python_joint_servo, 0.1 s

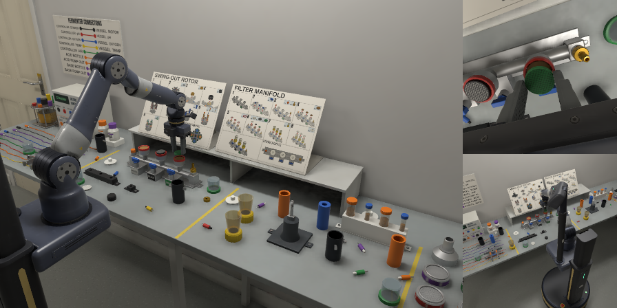R joints 7 47 71 0 62 -6, 586 -60 147, 0 0 -100, -2 -100 0, 39. Torso joints 576. Base. Camera -588 -1071 853, 76 48 -43, 53 -85 -1
arm.servo_j([0.116, 0.814, 1.237, 0.003, 1.088, -0.099])
arm.gripper.move(0.039)
torso.move(0.576)
base.move(0.000, 0.000, 0.000)

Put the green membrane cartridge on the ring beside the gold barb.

arm.servo_j([0.115, 0.824, 1.244, 0.003, 1.071, -0.098])
arm.gripper.move(0.030)
